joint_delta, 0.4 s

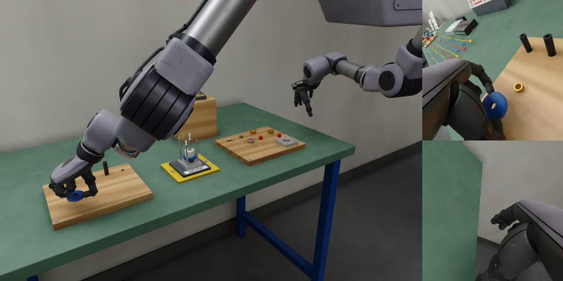R joints 20 0 75 163 55 -172, 612 -203 945, 4 -22 -98, 99 -12 7, 96, tips 15 -12 123, 26 105 124, 5 106 125, -16 106 122, -40 102 103. L joints -23 43 82 1 -58 97, 276 659 901, 0 2 -100, -17 -99 -2, 25, tips 15 -19 108, 23 -73 109, 5 -45 63, -12 -43 56, -28 -40 51. Torso joints 644. Base. Camera -515 511 1365, 88 -25 -40, -28 -96 -3

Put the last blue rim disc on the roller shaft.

L468479649466485385485t501490498i499508498m500500500r500501500l500500499 B500500500
